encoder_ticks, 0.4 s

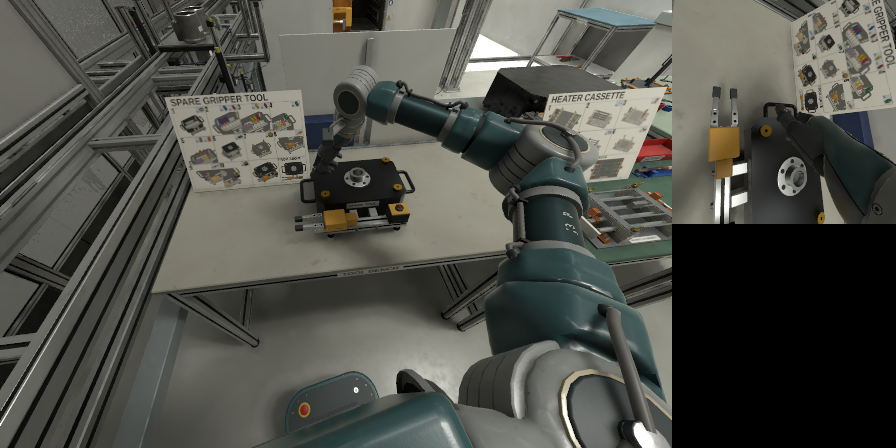R joints 89 47 -83 92 82 -79 1, 580 -179 1020, -16 -31 -94, 71 62 -33, 0, tips 65 95 79, 23 80 105, 5 85 111, -13 79 106, -32 69 91. Torso joints 707. Base. Head -17 52. Camera 126 -26 1422, 59 -18 -79, -29 -96 0
3060,2587,1105,3099,2984,1151,2054,0,65,95,79,23,80,105,5,85,111,-13,79,106,-32,69,91,707,0,0,2048,1856,2640

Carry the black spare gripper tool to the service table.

3072,2440,1097,2929,3034,1084,1851,0,65,95,79,23,80,105,5,84,111,-13,79,106,-32,69,91,707,0,0,2048,1856,2640
